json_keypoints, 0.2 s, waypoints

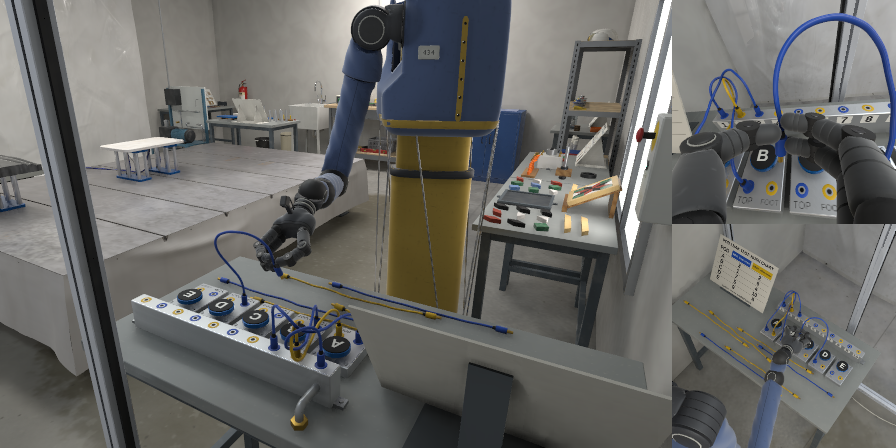R 768 -395 177, 89 -17 -42, -28 -94 -22, 1, tips 0 -15 159, 15 5 161, -15 12 159. Base. Camera 1641 -108 605, -93 -15 -34, -16 99 0
{"arm": {"points": [661.3, -374.8, 227.5, 771.4, -385.1, 179.8, 765.6, -404.6, 175.2], "thumb": [0.0, -14.7, 158.6], "index": [15.2, 5.3, 160.6], "middle": [-15.2, 11.9, 159.4]}, "base": [0.0, 0.0, 0.000]}

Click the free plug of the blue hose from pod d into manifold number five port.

{"arm": {"points": [694.4, -393.8, 199.9, 809.5, -409.7, 168.3, 804.4, -428.8, 165.4], "thumb": [0.0, -6.2, 153.6], "index": [15.2, -2.3, 156.2], "middle": [-15.2, 6.0, 156.4]}}
